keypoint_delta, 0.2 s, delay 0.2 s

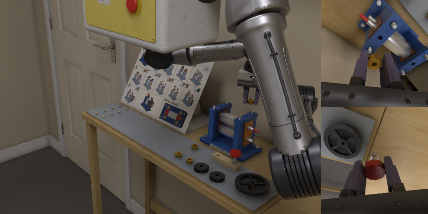R 349 529 873, 0 100 1, 95 0 -32, 34. L 307 473 1152, -1 100 0, -94 0 34, 24. Base. Camera 668, 0 40 92, 100 -1 0

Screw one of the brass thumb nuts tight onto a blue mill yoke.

R500500500532500489467500511 L511518503523499494478499510 B500500500
